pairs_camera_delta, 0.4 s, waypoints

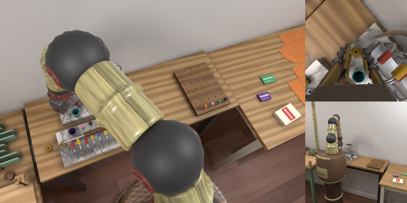R -412 25 1024, -33 31 89, 30 -86 41, 24. Base. Camera 1005, 10 -45 -89

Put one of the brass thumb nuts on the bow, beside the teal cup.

position x=-1 y=+2 z=+3 rotation rx=-0.1 ry=+0.0 rz=+0.0 grip=-6 | base forward=+0 left=+0 turn_left=+0.0
